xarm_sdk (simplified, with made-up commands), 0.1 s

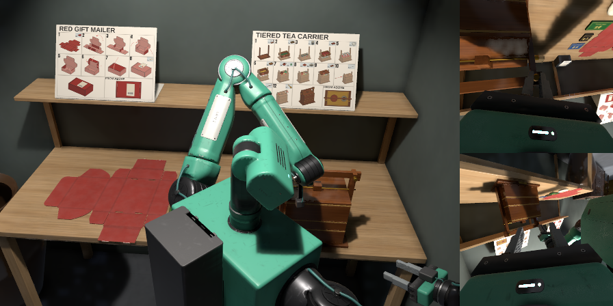R 425 -230 987, 0 96 -28, -100 -1 -2, 55. L 424 197 1062, 34 65 -68, -72 64 25, 12. Base. Camera -415 -506 1868, 54 64 -55, 77 -64 1
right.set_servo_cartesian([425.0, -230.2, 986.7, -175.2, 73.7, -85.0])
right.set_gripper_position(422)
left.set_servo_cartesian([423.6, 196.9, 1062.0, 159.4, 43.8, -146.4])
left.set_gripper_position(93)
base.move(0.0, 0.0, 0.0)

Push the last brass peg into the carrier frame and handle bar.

left.set_servo_cartesian([425.1, 198.3, 1061.7, 159.4, 43.8, -146.4])
left.set_gripper_position(60)
base.move(0.0, -0.1, 0.0)
